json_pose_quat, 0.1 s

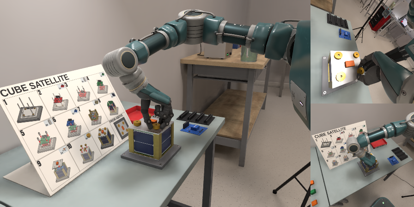R 460 -56 124, 0 1 -100, -80 -60 -1, 18, tips 16 31 124, 24 63 125, 6 64 126, -10 43 56, -22 42 51. Base. Camera 269 620 420, 26 -91 -31, -96 -27 -1
{"arm": {"position": [0.460, -0.056, 0.124], "rotation": [0.005, -0.896, 0.445, 0.001], "gripper": 0.018, "thumb": [0.016, 0.031, 0.124], "index": [0.024, 0.063, 0.125], "middle": [0.006, 0.064, 0.126], "ring": [-0.010, 0.043, 0.056], "little": [-0.022, 0.042, 0.051]}, "base": [0.000, 0.000, 0.000]}

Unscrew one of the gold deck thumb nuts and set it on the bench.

{"arm": {"position": [0.460, -0.056, 0.126], "rotation": [0.005, -0.786, 0.618, 0.001], "gripper": 0.020, "thumb": [0.016, 0.030, 0.124], "index": [0.024, 0.065, 0.125], "middle": [0.006, 0.066, 0.126], "ring": [-0.010, 0.043, 0.055]}}
